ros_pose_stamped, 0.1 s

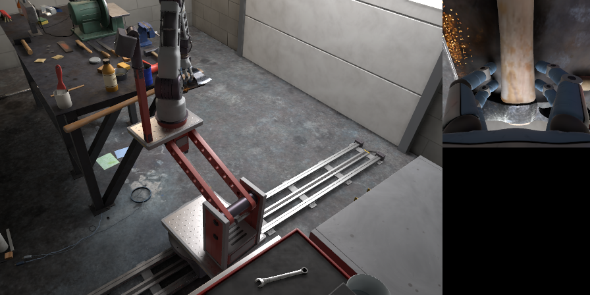R 581 -294 19, 10 -2 -99, 99 3 10, 66, tips 18 -41 147, 18 41 147, -18 41 146, -18 -43 147. Base. Camera -989 811 1054, 57 -52 -64, -66 -75 2
pose: {position: {x: 0.5806, y: -0.2943, z: 0.0193}, orientation: {x: 0.697, y: 0.715, z: 0.031, w: 0.043}}
gripper: {position: 0.0655}
thumb: {thumb_x: 0.0181, thumb_y: -0.0407, thumb_z: 0.1465}
index: {index_x: 0.0184, index_y: 0.0408, index_z: 0.1467}
middle: {middle_x: -0.0184, middle_y: 0.0410, middle_z: 0.1464}
ring: {ring_x: -0.0184, ring_y: -0.0426, ring_z: 0.1469}
base: {forward: 0.0000, left: 0.0000, turn_left: 0.000}

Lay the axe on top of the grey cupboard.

pose: {position: {x: 0.5806, y: -0.2943, z: 0.0193}, orientation: {x: 0.696, y: 0.716, z: 0.031, w: 0.044}}
gripper: {position: 0.0564}
thumb: {thumb_x: 0.0181, thumb_y: -0.0357, thumb_z: 0.1465}
index: {index_x: 0.0184, index_y: 0.0358, index_z: 0.1467}
middle: {middle_x: -0.0184, middle_y: 0.0410, middle_z: 0.1474}
ring: {ring_x: -0.0184, ring_y: -0.0376, ring_z: 0.1469}
